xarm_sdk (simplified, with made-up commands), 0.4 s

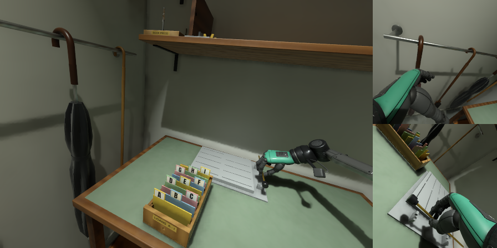R 416 -654 71, 27 -6 -96, 78 60 18, 2, tips 15 37 124, 24 54 125, 6 54 125, -10 41 58, -21 41 53. L 365 319 413, 51 -59 -63, -75 -66 1, 96, tips 15 12 123, 21 -106 124, 4 -106 125, -13 -107 122, -28 -104 102. Base. Head -33 9. Camera 189 -51 441, 77 -54 -34, -53 -84 13
right.set_servo_cartesian([415.8, -653.9, 70.8, 169.6, 12.0, 125.2])
right.set_gripper_position(18)
right.move_thumb(15.2, 37.0, 124.3)
right.move_index(23.9, 54.1, 125.4)
right.move_middle(6.0, 54.0, 125.4)
right.move_ring(-9.6, 40.7, 58.5)
right.move_little(-21.3, 40.5, 52.9)
left.set_servo_cartesian([365.3, 319.2, 412.9, 178.7, -50.9, -47.4])
left.set_gripper_position(850)
left.move_thumb(15.1, 12.0, 123.1)
left.move_index(21.1, -105.6, 124.2)
left.move_middle(4.0, -106.2, 125.3)
left.move_ring(-12.6, -106.9, 121.5)
left.move_little(-28.1, -104.4, 102.2)
base.move(0.0, 0.0, 0.0)
head.move(-32.9, 8.5)

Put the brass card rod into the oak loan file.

right.set_servo_cartesian([397.5, -577.6, 88.2, 169.5, 11.5, 124.1])
right.set_gripper_position(0)
right.move_thumb(16.1, 43.2, 122.6)
right.move_index(23.1, 50.9, 124.2)
right.move_middle(5.8, 50.8, 124.0)
right.move_ring(-10.6, 41.5, 57.6)
right.move_little(-21.3, 41.4, 52.0)
left.set_servo_cartesian([365.2, 319.4, 412.9, 178.6, -50.9, -47.4])
head.move(-32.8, 8.5)
